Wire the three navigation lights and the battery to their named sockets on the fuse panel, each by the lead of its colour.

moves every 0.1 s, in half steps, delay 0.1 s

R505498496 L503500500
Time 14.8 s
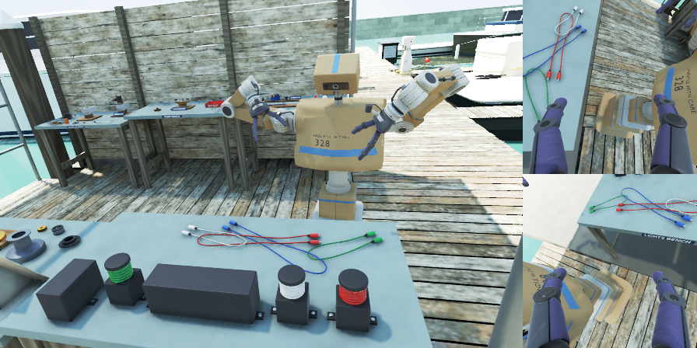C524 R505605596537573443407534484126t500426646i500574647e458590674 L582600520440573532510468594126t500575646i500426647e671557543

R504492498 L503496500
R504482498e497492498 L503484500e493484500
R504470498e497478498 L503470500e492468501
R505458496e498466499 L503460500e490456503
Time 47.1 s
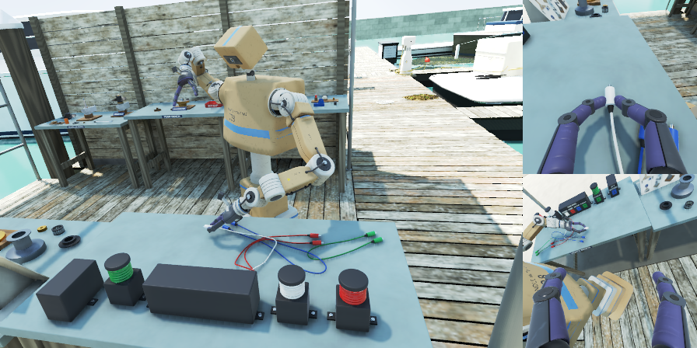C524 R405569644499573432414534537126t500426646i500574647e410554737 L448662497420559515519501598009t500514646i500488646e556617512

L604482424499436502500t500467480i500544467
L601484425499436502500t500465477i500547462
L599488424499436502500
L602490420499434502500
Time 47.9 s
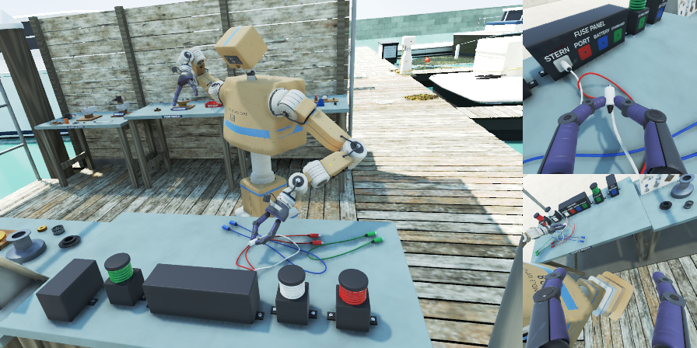C524 R405570644499573432414534537126t500426646i500574647e411554737 L491657462439557445433500574008t500513645i500488646e579615534

L589506411498434499500
L583512409498436499500e466532500
L572518411500442500500e458528482
L551522423500458500500e457522474
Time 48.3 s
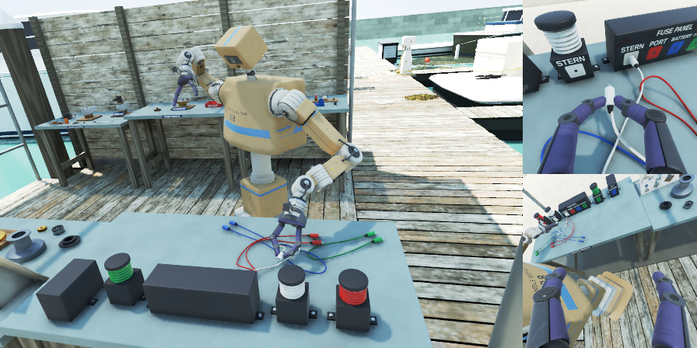C524 R405569644499573432414534537126t500426646i500574647e411554737 L509658442469557424407500537008t500513645i500488646e573621534

L529524439500474500500e462516475
L514516463500486500500
L503508485
Lt500468480i500545465
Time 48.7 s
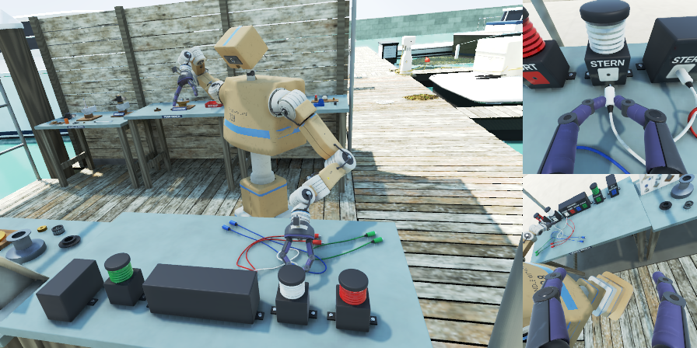C524 R405570644499573432414534537126t500426646i500574647e411554737 L515662431482557420402500521008t500513645i500488646e568623530

Lt500473485i500540473
Lt500478489i500533480
L502500501t500484493i500525487
hold
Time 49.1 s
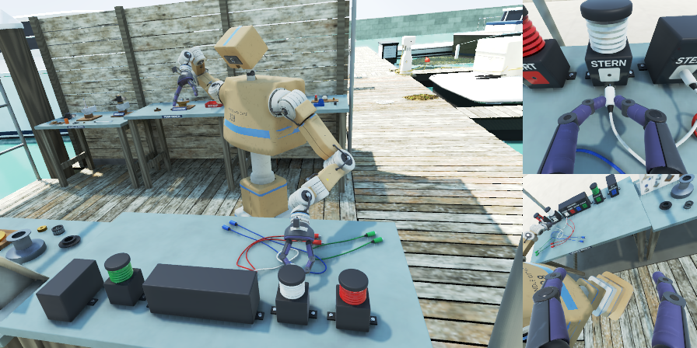C524 R405570644499573432414534537126t500426646i500574647e411554737 L515663431483557420402500521009t500514646i500488646e568623530

hold
L502496501
hold
L500498500
L499500494
L500502490
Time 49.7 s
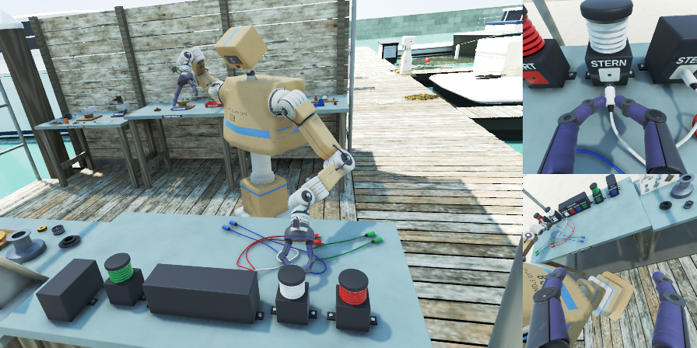C524 R405570644499573432414534537126t500426646i500574647e411554737 L515663430483557420402500521009t500514646i500488646e567624530

L498504482501502498500
L496504478
L497502480500502500500
L498500486
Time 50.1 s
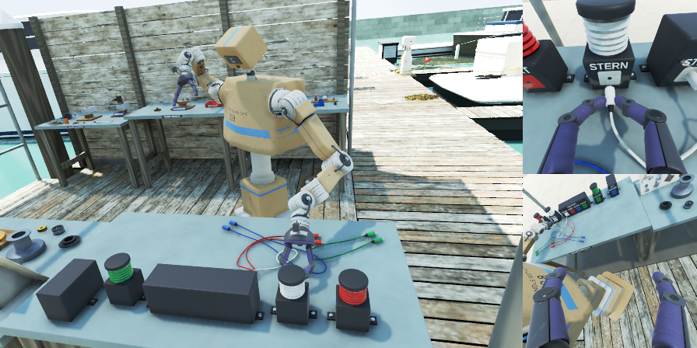C524 R405570644499573432414534537126t500426646i500574647e411554737 L514664426482557420402500522009t500514646i500488646e564623527

L498496489
L500496490
L498496489
L498496489
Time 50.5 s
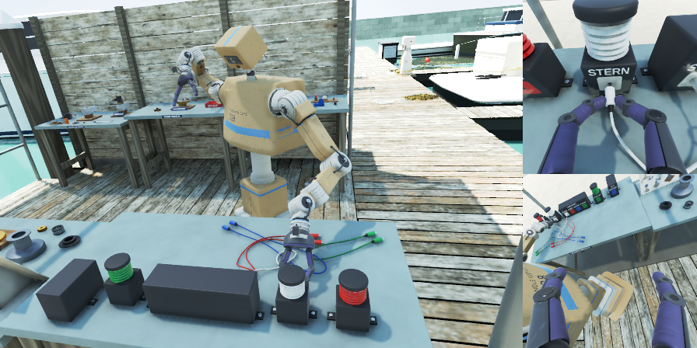C524 R405570644499573432414534537126t500426646i500574647e410554737 L513665423482557420403500522009t500514646i500488646e563623525

L499496484t500479490i500530483
L497498480t500475487i500534479
L496498478t500472484i500538474
L497496473t500469481i500542470
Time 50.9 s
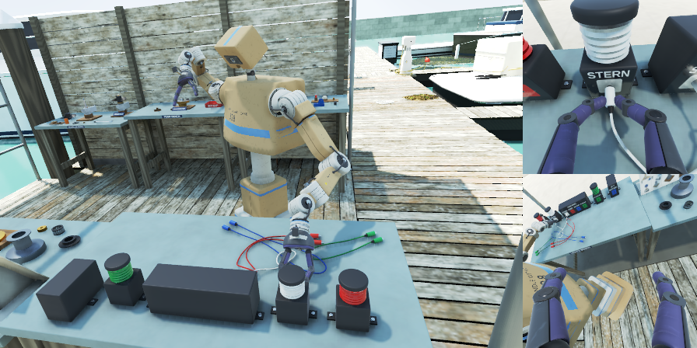C524 R405570645499573432414534537126t500426646i500574647e411554737 L513665422482558420403501523009t500513646i500488645e561623524

L497496473t500466478i500545466
L497496473t500465477i500546464
hold
hold
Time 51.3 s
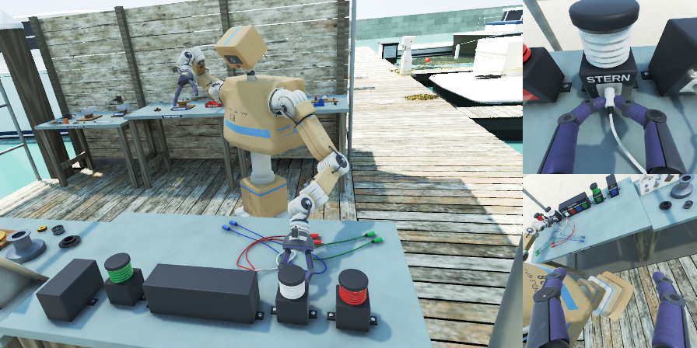C524 R405570645499573432414534537126t500426646i500574647e411554737 L513664421482558420403501523008t500513645i500488645e561623523

hold
L500500490
L501498498
L503498502e510496503
L501498506
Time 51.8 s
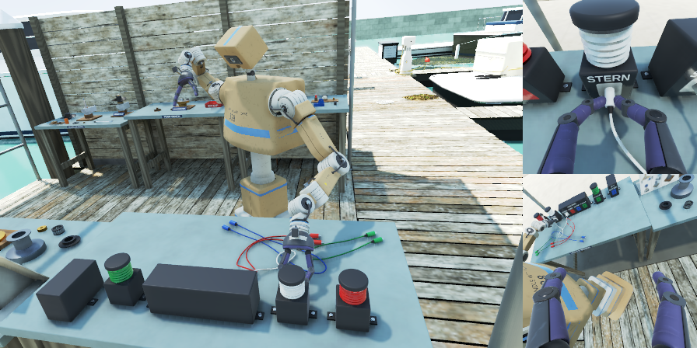C524 R405570644499573432414534537126t500426646i500574647e411554737 L513664421482557420403500522008t500513645i500488645e562623523

hold
L502498504t500470482i500542470
Lt500471484i500540473
Lt500468480i500544468
Lt500474485i500537476
L502500501t500490496i500514494
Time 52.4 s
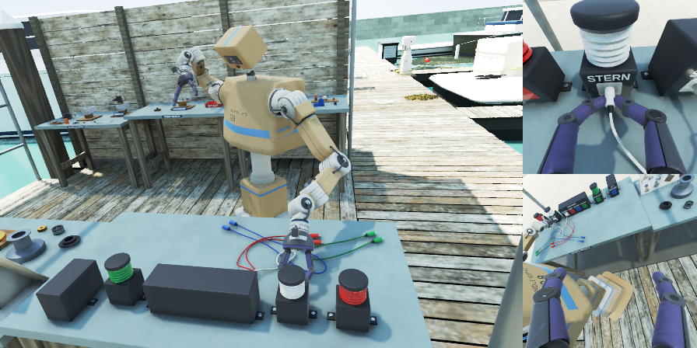C524 R405570644499573432414534537126t500426646i500574647e411554737 L513664421482557420403500522009t500513645i500488645e562623523

L501498498t500501500i500499500
Lt500503500i500497500
L502498501t500504500i500496500
L502490504
L503480507500502500500
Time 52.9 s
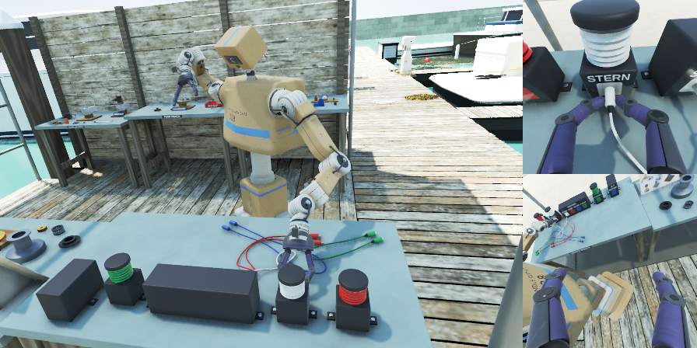C524 R405570644499573432414534537126t500426646i500574647e411554737 L513664421482557420403500522016t500517646i500484646e562623523

L502462524500510500500t500501500i500498500
L500448544500518500500t500501500i500498500
L491454567500536500500t500501500e557476527
L480466582500554500500i500498501e565466530
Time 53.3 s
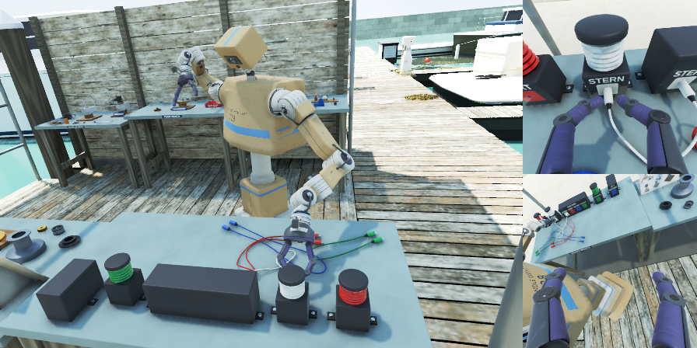C524 R405569644499573432414534537126t500426646i500574647e411554737 L512656428475557422405501532020t500519646i500482646e570620527

L470478589502564501500t500501501e558464525
L464486587502564501500e546464516
L459494584502564501500t500501500
L456498582502564501500
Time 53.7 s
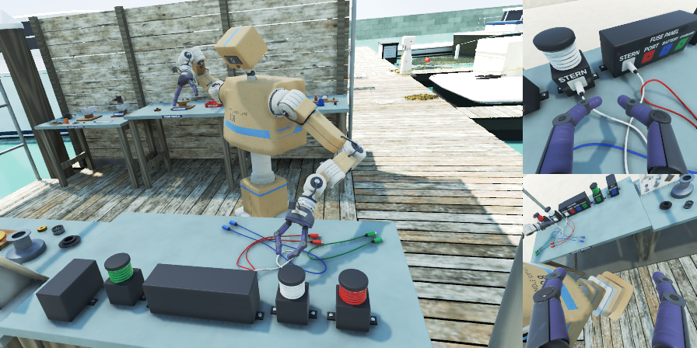C524 R405569644499573432414534537126t500426646i500574647e411554737 L505653446444557441428501569023t500520646i500480647e580612531

L453500582502566501500
L450502583500566503500
L449502581500566503500
L447504577502566501500
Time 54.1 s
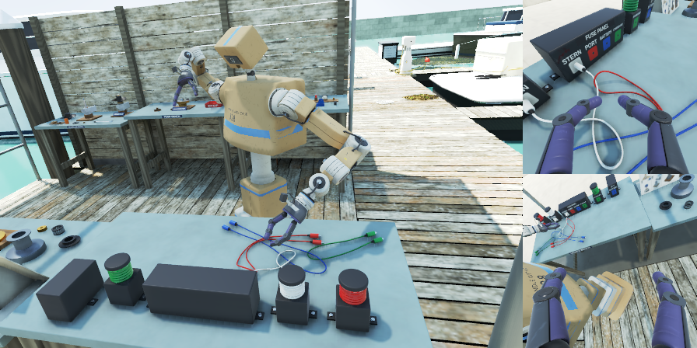C524 R405570644499573432414534537126t500426646i500574647e410554737 L494653464423557472466500594023t500520646i500480647e581607526

L445506576500566500500e475460435
L444506578500566500500
L445508576502564501500
L446510575502564501500
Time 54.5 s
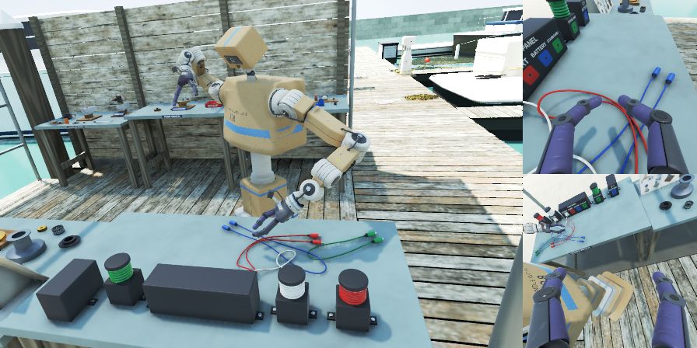C524 R405569644499573432414534537126t500426646i500574647e411554737 L482655481419557510512500599023t500520646i500480647e574600513

L447512570500562500500
L449514564500558500500
L452514557500548500500
L458514548500538500500
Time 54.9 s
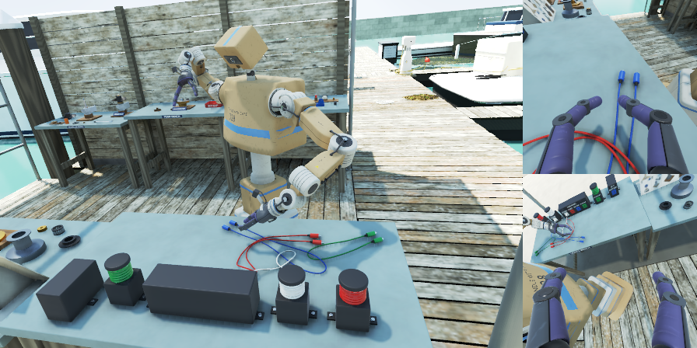C524 R405570644499573432414534537126t500426646i500574647e411554737 L471659496430557543552500585023t500520646i500480647e556601502

L473510535500522500500
L487506518500510500500
L497502508
hold
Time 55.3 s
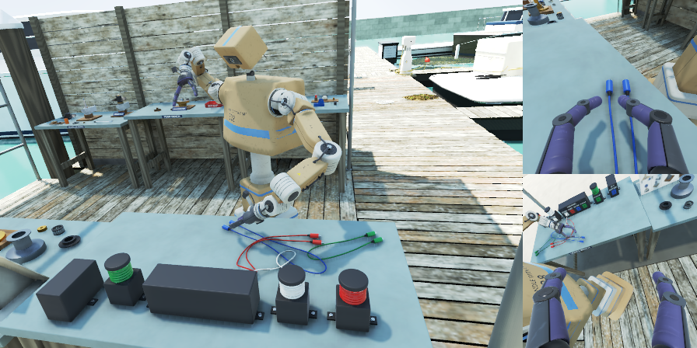C524 R405569644499573432414534537126t500426646i500574647e411554737 L467662502437557553564500577023t500520646i500480647e549603500

hold
hold
hold
L493500507
L484504516
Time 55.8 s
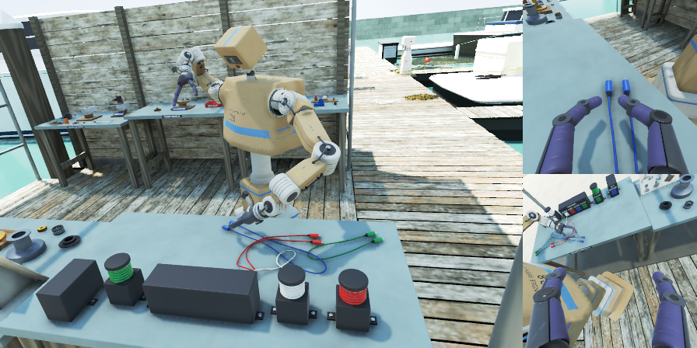C524 R405569644499573432414534537126t500426646i500574647e411554737 L466662503437557553564500577023t500520646i500480647e548603500

L474510523
L468516527
L468526527
L472532522499500502500
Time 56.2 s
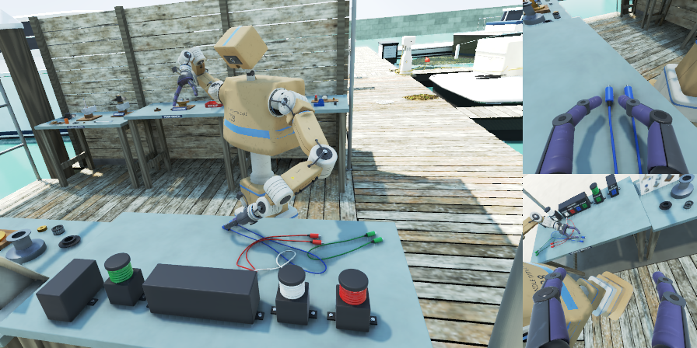C524 R405570644499573432414534537126t500426646i500574647e411554737 L459666507437557553564500577023t500520646i500480647e544608502

L482532514
L493528507
L499518504
L500508503
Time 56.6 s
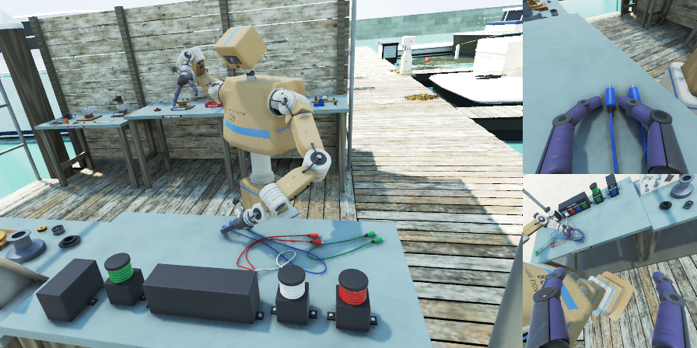C524 R405570644499573432414534537126t500426646i500574647e411554737 L456672509436556553564500577023t500520646i500480647e541611503

L502502501498500499500
hold
hold
Lt500496501i500505500
Lt500496500
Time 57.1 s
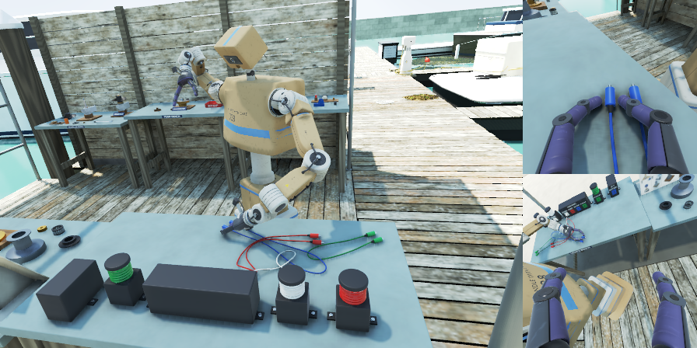C524 R405570644499573432414534537126t500426646i500574647e410554737 L456672509437557553564500577023t500520646i500481647e541611503

Lt500495500i500506500
Lt500494500i500506500
Li500506500
Lt500494500i500506500
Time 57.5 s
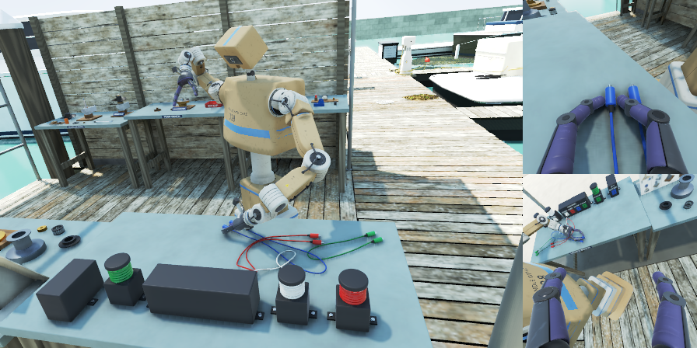C524 R405570644499573432414534537126t500426646i500574647e410554737 L457672510437557553564500577014t500517647i500487647e541611503

Lt500491496i500511495
Lt500477488i500531482
Lt500465478i500544465
Lt500462475i500547460
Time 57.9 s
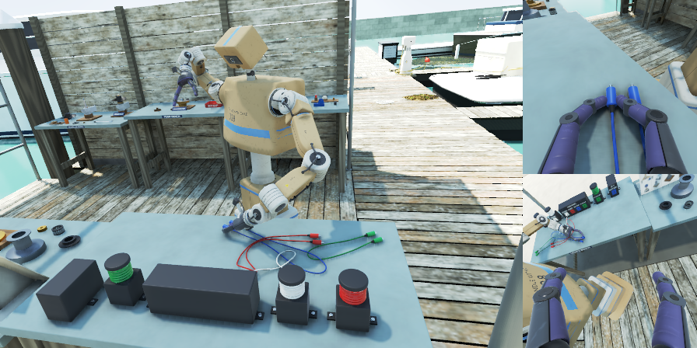C524 R405570644499573432414534537126t500426646i500574647e411554737 L456672510437557553564500577009t500516646i500490646e540611503

L501500498
L502492497t500464476
L501482491500494500500i500547461
L500470483500482500500t500466479i500545464
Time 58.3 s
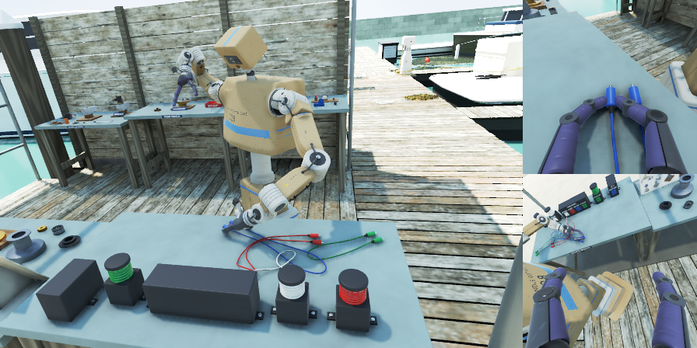C524 R405570644499573432414534537126t500426646i500574647e411554737 L456671509437557552564500577008t500514645i500490646e542611503

L498462472499468502500t500471484i500539473
L498462459499454502500t500477488i500533480
L496466450499444502500t500481491i500528485
L493470445499438502500t500477489i500533480
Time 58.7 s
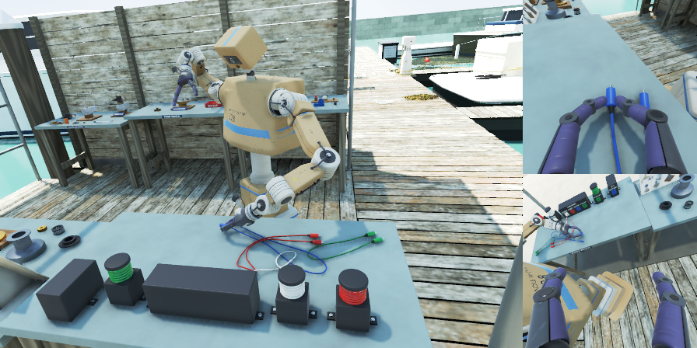C524 R405569644499573432414534537126t500426646i500574647e411554737 L455665501425557534541500591009t500515645i500489646e554611507

L491474444500438503500t500473486i500537475
L492480443500438503500t500470483i500541471
L492484443499438502500t500467480i500544466
L490486441499436502500t500464476i500547460
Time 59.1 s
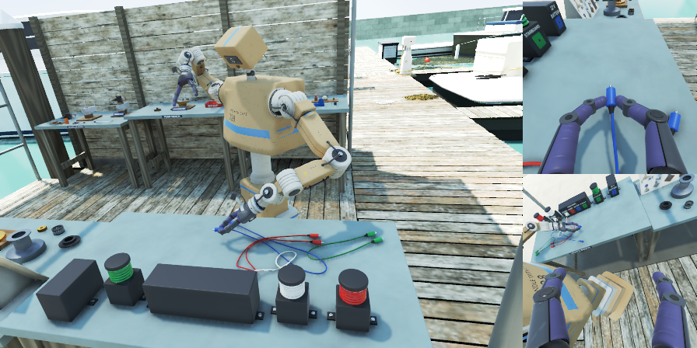C524 R405570644499573432414534537126t500426646i500574647e411554737 L453660488418557498497501600009t500515645i500490646e561615514

L488488442499436502500t500464477
L486492441499436502500
L486494438499436502500
L486496441498438499500e437550529
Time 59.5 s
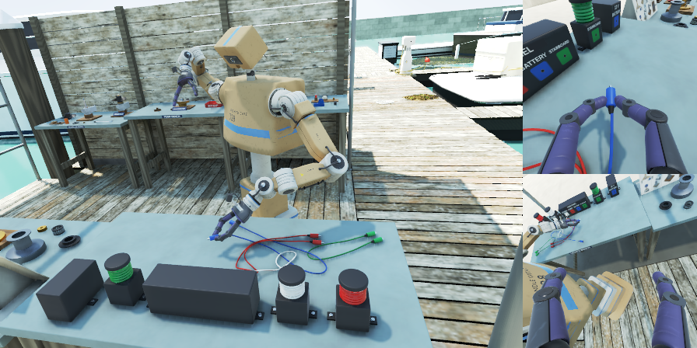C524 R405570644499573432414534537126t500426646i500574647e411554737 L451658474427556461453500588008t500514645i500490646e555625521

L485498442498438499500e425542522
L483502441500438500500e410532512
L482508443500438500500e399514494
L482512443498438499500e387494475
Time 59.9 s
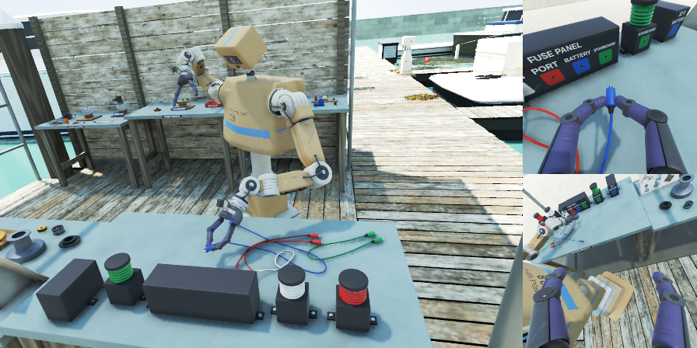C524 R405570644499573432414534537126t500426646i500574647e411554737 L448658460451556433419499559008t500514645i500490646e538631523

L484512444497442498500
L486512448497456498500
L487514453497470498500
L492510470498484499500
